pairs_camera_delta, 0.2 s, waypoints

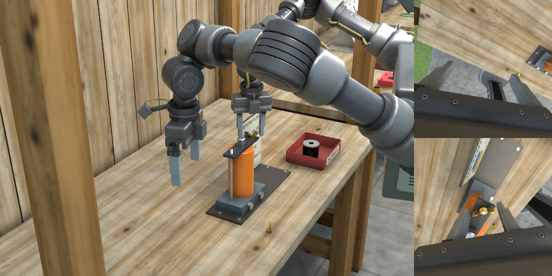R 131 -18 1634, 2 90 43, 99 -8 13, 54. L -45 64 1200, 2 90 43, 31 -42 85, 110. Base. Camera 905, -2 -90 -43

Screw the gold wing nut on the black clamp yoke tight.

R: position x=+0 y=+0 z=+0 rotation rx=+0.3 ry=+0.2 rz=+0.2 grip=-24 | L: position x=-1 y=+0 z=+0 | base forward=+0 left=+0 turn_left=+0.0
